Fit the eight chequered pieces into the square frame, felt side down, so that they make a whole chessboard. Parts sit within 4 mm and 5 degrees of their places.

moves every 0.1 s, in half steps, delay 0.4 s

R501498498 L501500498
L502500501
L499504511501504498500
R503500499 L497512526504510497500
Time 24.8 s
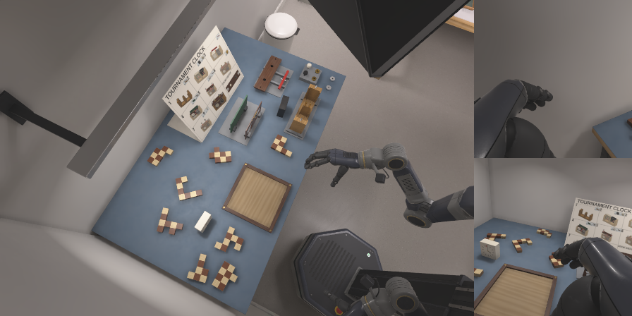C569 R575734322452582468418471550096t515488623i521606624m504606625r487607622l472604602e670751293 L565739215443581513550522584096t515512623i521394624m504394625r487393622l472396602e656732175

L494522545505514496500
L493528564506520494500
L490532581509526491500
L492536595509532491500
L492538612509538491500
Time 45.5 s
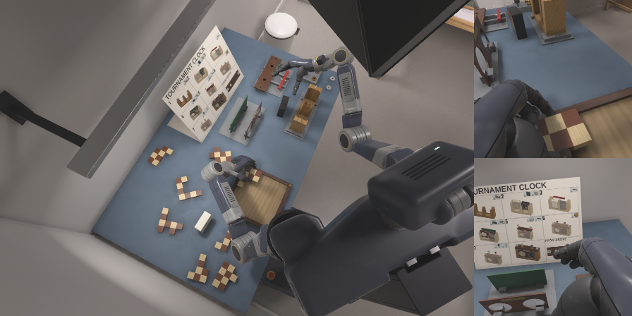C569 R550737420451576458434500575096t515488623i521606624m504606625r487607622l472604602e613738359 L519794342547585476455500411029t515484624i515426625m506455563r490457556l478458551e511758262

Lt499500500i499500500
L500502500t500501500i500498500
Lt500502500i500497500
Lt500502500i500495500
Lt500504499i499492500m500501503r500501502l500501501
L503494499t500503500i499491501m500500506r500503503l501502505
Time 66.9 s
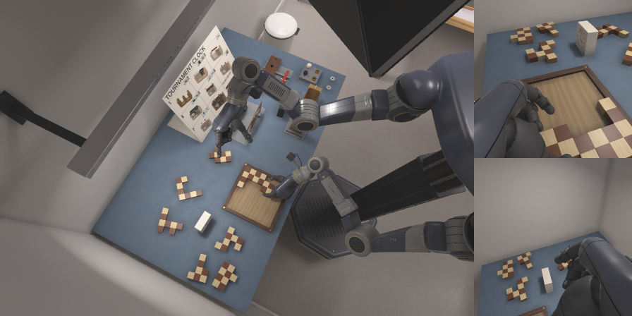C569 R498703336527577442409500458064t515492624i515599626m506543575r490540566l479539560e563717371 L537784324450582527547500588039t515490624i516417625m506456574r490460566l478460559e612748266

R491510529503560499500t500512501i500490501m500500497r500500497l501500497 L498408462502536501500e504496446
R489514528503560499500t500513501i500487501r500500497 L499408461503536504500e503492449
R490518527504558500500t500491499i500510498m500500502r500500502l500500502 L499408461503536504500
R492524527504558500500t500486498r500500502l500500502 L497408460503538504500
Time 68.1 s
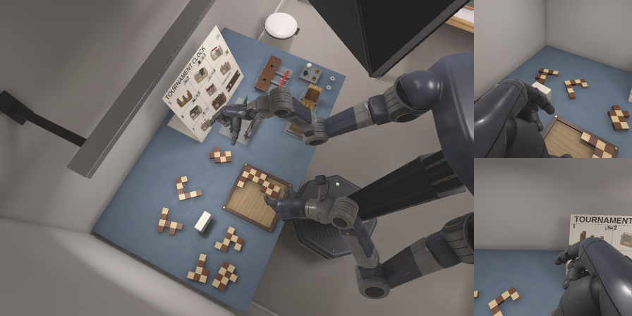C569 R488719356457581461434500575061t515495624i515598626m506543574r490540566l478539559e577738365 L535726302482579559596500529039t515490624i516417625m506456574r490460566l478460559e609738234

R493606517501536498500 L500442475502528501500
R495606513500530500500 L500458484502520501500
R498606512500524500500 L502478492
R498606508500518500500 L503492499
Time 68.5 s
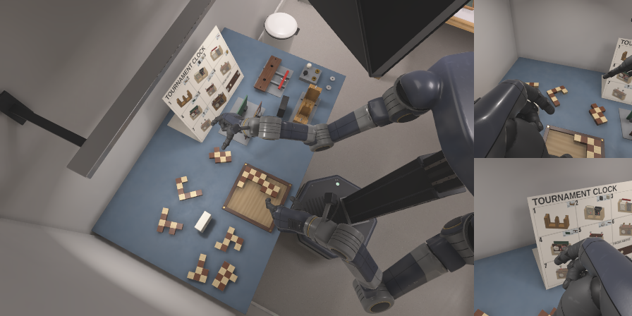C569 R484740362447583482467500595061t515495624i515598626m506543574r490540566l478539559e583744361 L534709293499577564600500501039t515490624i516417625m506456574r490460566l478460559e603727227

R499608506500512500500
R500606504500508500500
R503592504500506500500
R504576502
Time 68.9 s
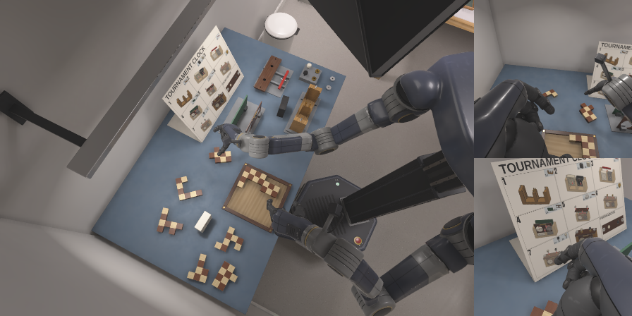C569 R483764364445583492486500599061t515495624i515598626m506543574r490540566l478539559e588747360 L534703291505577564600500492039t515490624i516417625m506456574r490460566l478460559e601723226

R502556501
R503538499
R503520499
R502510501
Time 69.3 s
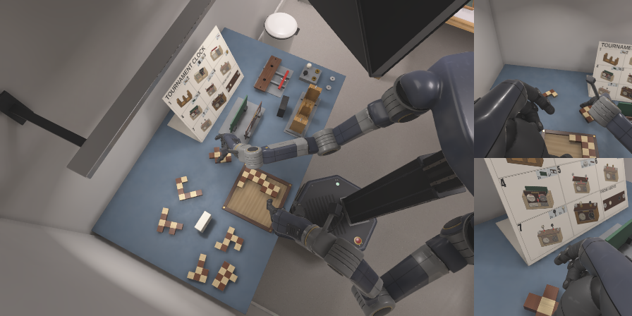C569 R483782365444583495490500600061t515495624i515598626m506543574r490540566l478539559e590749360 L534703291505577564600500492039t515490624i516417625m506456574r490460566l478460559e601723226

hold
hold
hold
hold
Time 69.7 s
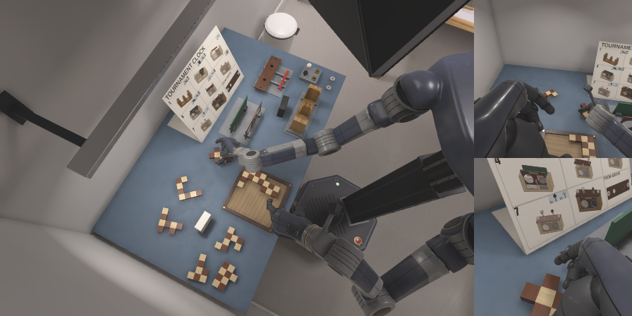C569 R483791365444583495490500600061t515495624i515598626m506543574r490540566l478539559e590749360 L534703291505577564600500492039t515490624i516417625m506456574r490460566l478460559e601723226

R504508500t500504500i500496500
R504518500t500505500
R504524500i500496500
R503522499t500504500i500496500
R503514499t500504500i500496500
R503504499t500505500i500496500
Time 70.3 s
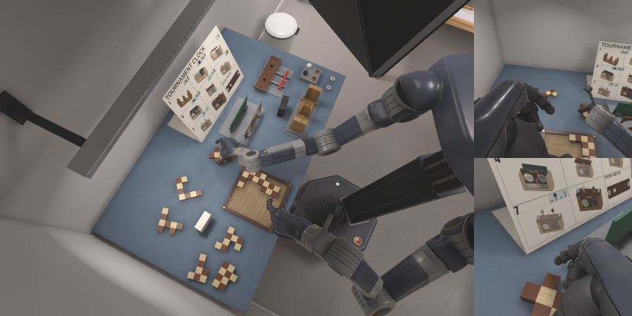C569 R483792365444583495490500599057t515497625i515596626m506543574r490540566l478539559e591749360 L534703291505577564600500492039t515490624i516417625m506456574r490460566l478460559e601723226

R502500501t500504500i500496500
R502500501t499500500i500501500
Rt499507500i500493500m500500499r500500499l501500499
Rt500516500i501485500m500500497r500500497l501500497
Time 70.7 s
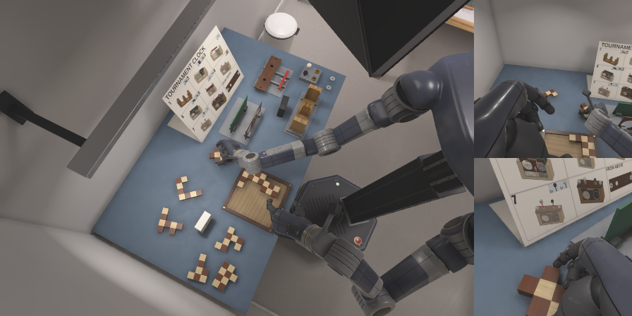C569 R483796365444583494490500599050t515502625i515591626m506543574r490540566l478539559e590749360 L534703291505577564600500492039t515490624i516417625m506456574r490460566l478460559e601723226

Rt501522499i501479499
Rm500500497r500500497l501500497
Rt501522499i501479499m500500497r500500497l501500498
Rm500500497l500500498
R502490501m500500497r500500497l500500498
R502480501m501500497l500500498
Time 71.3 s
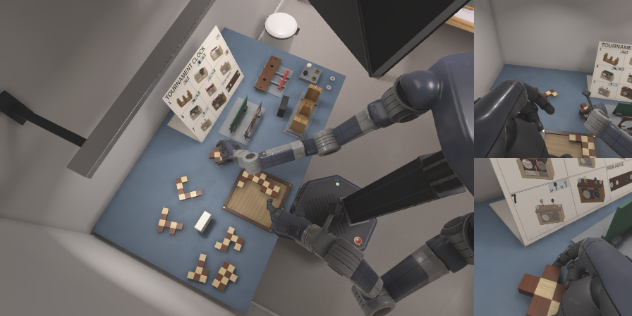C569 R483796365444583495490500599046t515505624i515588626m506543571r490540562l479539556e590749360 L534703291505577564600500492039t515490624i516417625m506456574r490460566l478460559e601723226

R502470501m501500497r500501497l500501498
R503466499
R503472499m500500497l500501498e493496505
R503482499m500501498r499501498
R501490503
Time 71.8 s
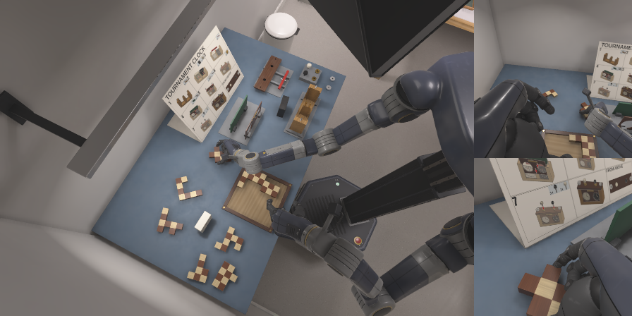C569 R483794365445583495490500600046t515505624i515588626m506543567r491540559l479539553e591749360 L534703291505577564600500492039t515490624i516417625m506456574r490460566l478460559e601723226

R502496501
Rm500501499r500502499l500501500
hold
R503496499
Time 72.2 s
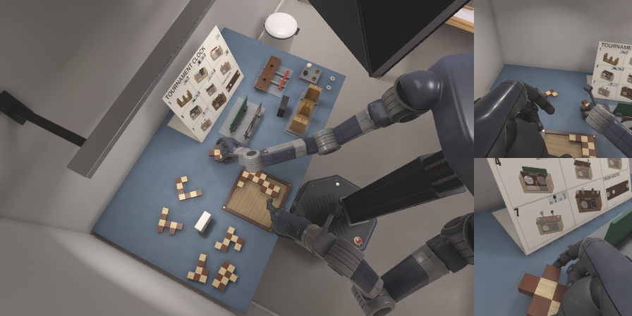C569 R483789365444583495490500599046t515505624i515588626m507544564r490541557l479540552e590749361 L534703291505577564600500492039t515490624i516417625m506456574r490460566l478460559e601723226

R509484491500494500500
R518472480501486498500
R530472462501472498500
R540478442500458500500
R548484433500450500500
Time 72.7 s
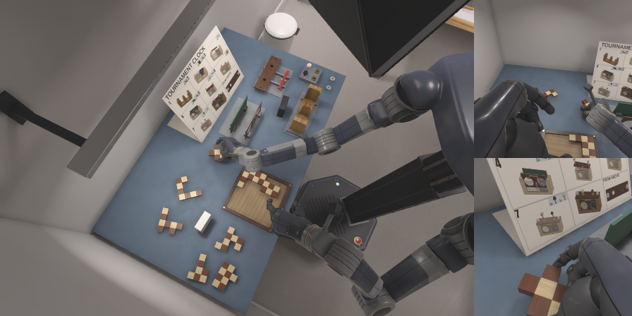C569 R483788365445583494489500599047t515505624i515588626m507545562r490543556l478541551e590749361 L534703291505577564600500492039t515490624i516417625m506456574r490460566l478460559e601723226

R551490427501448498500
R550496425501446498500
R551498423501444498500
R550502425500446500500
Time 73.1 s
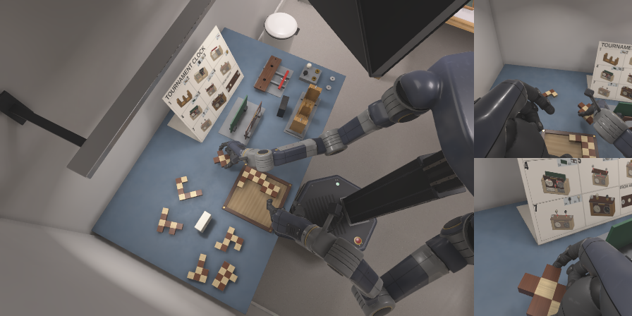C569 R491783352449584479461500592047t515505624i515588626m507545562r490543556l478541551e602755363 L534703291505577564600500492039t515490624i516417625m506456574r490460566l478460559e601723226

R549506426500446500500
R544512435500452500500
R536516447500462500500
R523522467500476500500
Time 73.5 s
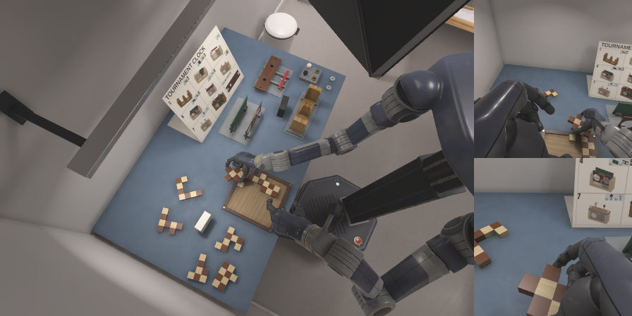C569 R502783335463584462428499569047t515505624i515588626m507545562r490543556l478541551e613759365 L534703291505577564600500492039t515490624i516417625m506456574r490460566l478460559e601723226

R512524486500488500500
R505518496
R503510499
R502504501
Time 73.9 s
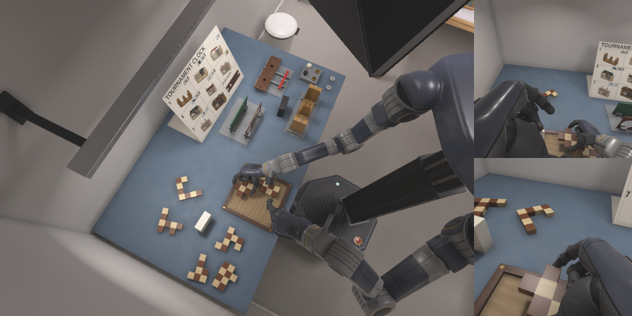C569 R510787323475585453411499545047t515505624i515588626m507545562r490543556l478541551e618760366 L534703291505577564600500492039t515490624i516417625m506456574r490460566l478460559e601723226

hold
hold
hold
hold
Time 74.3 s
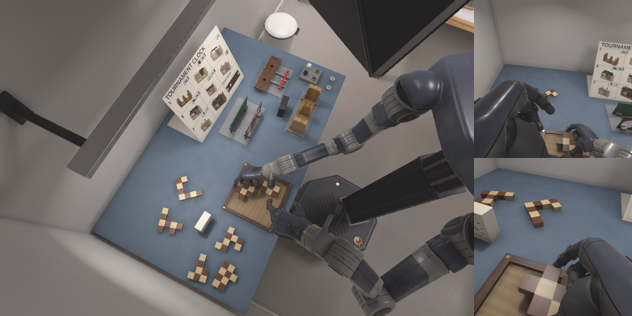C569 R511790322476585453410499544047t515505624i515588626m507545562r490543556l478541551e619760366 L534703291505577564600500492039t515490624i516417625m506456574r490460566l478460559e601723226

hold
R501498503
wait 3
R503498499497500501500
R504500497
R504508500499500502500
R504514500
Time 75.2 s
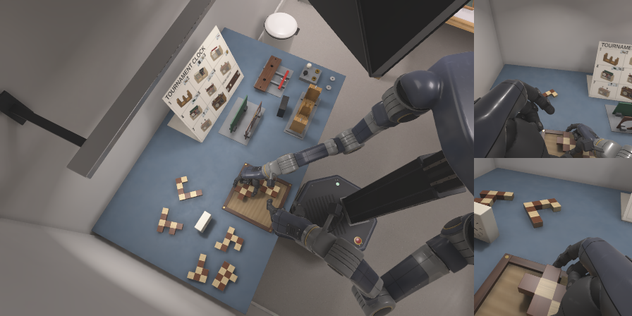C569 R511790322476585453410499544047t515505624i515588626m507545562r490543556l478541551e619760366 L534703291505577564600500492039t515490624i516417625m506456574r490460566l478460559e601723226

R503516499
R502514501
R500508504
R500504509500498500500
